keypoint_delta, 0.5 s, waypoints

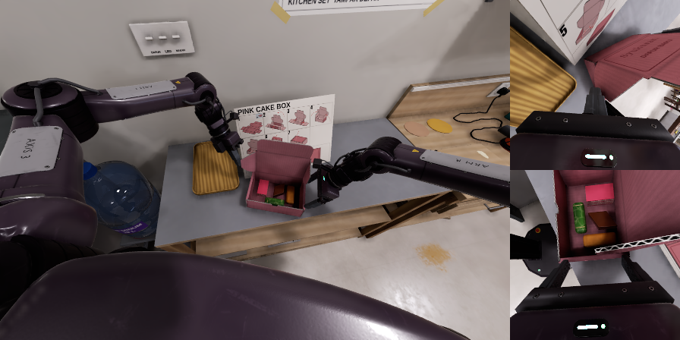R 202 577 306, -42 90 8, 20 0 98, 99. L -62 511 401, 40 87 -29, 70 -50 -51, 0. Base. Head 13 54. Camera 656, 0 81 58, 100 0 0

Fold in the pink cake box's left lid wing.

R502508499502500502498500494 L523512461534484520534488516 B500500500 E499500
